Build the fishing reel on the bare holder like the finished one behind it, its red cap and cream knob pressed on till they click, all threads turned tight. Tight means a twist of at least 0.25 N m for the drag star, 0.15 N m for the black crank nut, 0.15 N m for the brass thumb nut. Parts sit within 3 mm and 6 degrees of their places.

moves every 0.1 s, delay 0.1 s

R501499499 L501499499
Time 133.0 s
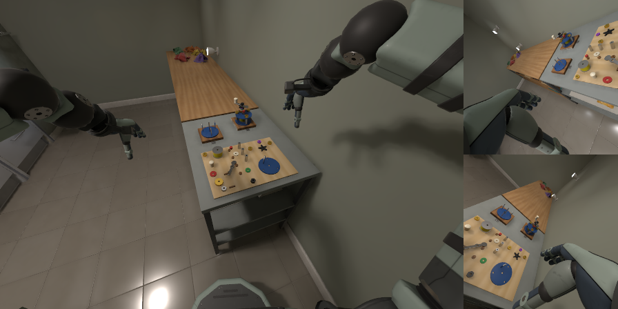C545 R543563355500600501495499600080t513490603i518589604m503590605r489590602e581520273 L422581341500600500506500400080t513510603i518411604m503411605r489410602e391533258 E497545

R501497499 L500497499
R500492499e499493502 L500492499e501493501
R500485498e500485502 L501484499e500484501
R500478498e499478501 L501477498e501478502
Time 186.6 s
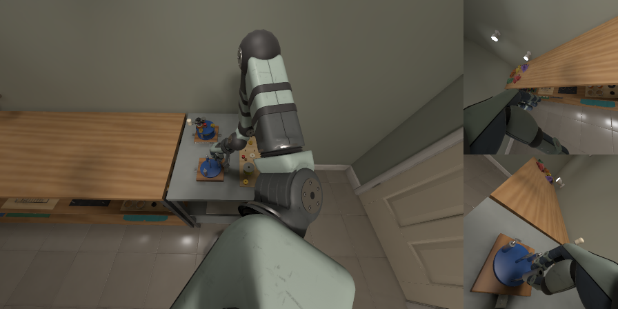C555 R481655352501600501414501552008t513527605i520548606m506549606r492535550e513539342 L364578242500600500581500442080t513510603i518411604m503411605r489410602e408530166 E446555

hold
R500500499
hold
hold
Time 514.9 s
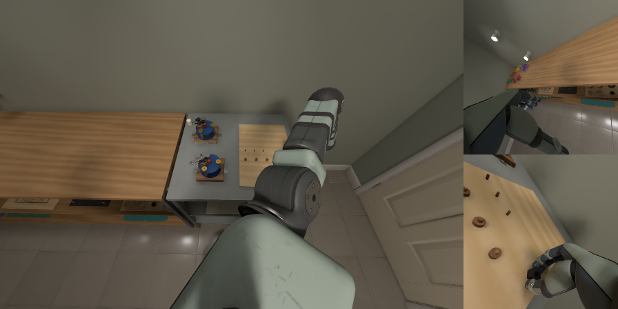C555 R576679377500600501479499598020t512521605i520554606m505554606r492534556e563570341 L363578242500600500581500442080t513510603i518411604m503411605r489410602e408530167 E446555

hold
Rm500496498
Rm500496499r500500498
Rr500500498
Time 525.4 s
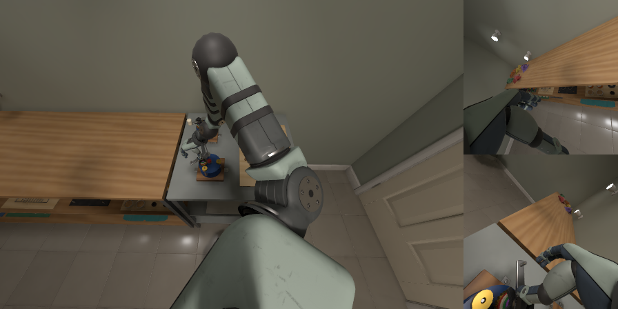C555 R451648353499600500401499514048t520508604i520569605m506569605r492534556e490538333 L364578242500600500582500442080t513510603i518411604m503411605r489410602e409530167 E446555

R517501510t493501501
R520501501t494496501
R517501491t495492501
R511501485t499489501
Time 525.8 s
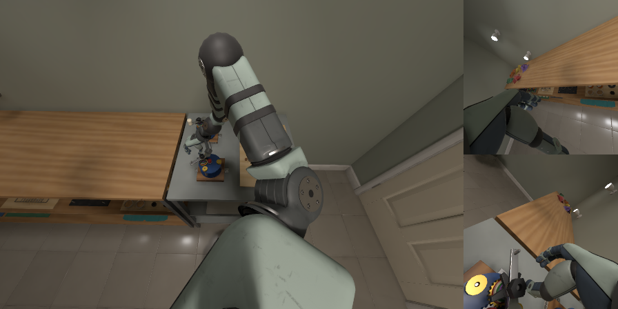C555 R456648356499600501401499514036t511520604i520569605m506569605r492534556e494538334 L364578242500600500581500442080t513510603i518411604m503411605r489410602e409530166 E446555

R502500482t503489501
R493499484t505493500
R485499489t507497500
R482499497t507502500
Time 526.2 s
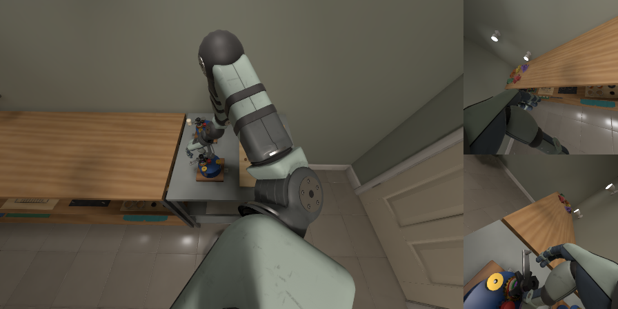C555 R457649351499600501401499514051t507505604i520569605m506569605r492534556e492537333 L364578242500600500582500442080t513510603i518411604m503411605r489410602e408530166 E446555

R483499506t506506501
R488499514t502509500
R498499518t497511500
R509500518t493510500
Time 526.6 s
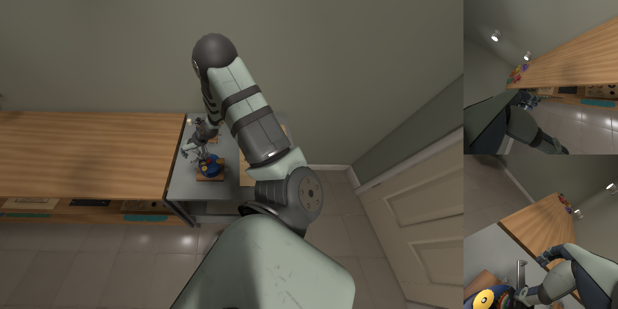C555 R451649353499600500401499515052t521503604i520569605m506569605r492534556e490538333 L364578242500600500582500442080t513510603i518411604m503411605r489410602e409530167 E446555

R517501511t491504500
R520501502t490498500
R518501493t492492501
R513501485t496488501
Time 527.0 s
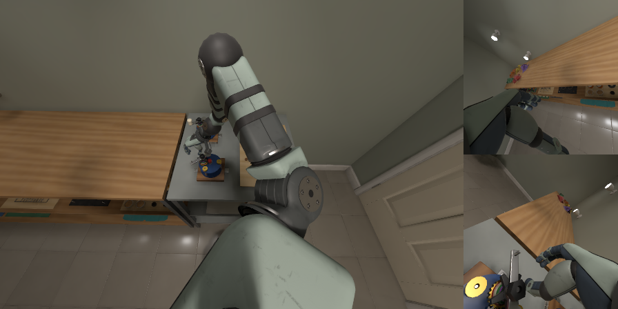C555 R455648356499600501401499515034t513521603i520569605m506569605r492534556e494538334 L364578242500600500581500442080t513510603i518411604m503411605r489410602e409530166 E446555

R503501482t501487501
R493500483t505489501
R486499489t508495501
R482499496t509500501
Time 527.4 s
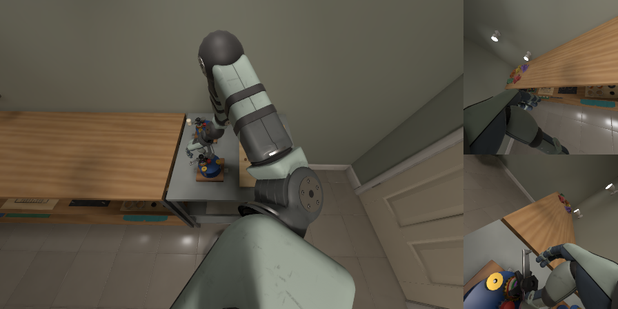C555 R457649351499600501401499514051t504505604i520569605m506569605r492534556e492537333 L364578242500600500582500442080t513510603i518411604m503411605r489410602e408530166 E446555

R483499506t508506501
R488499514t505510501
R498500518t499513500
R507500518t494513500
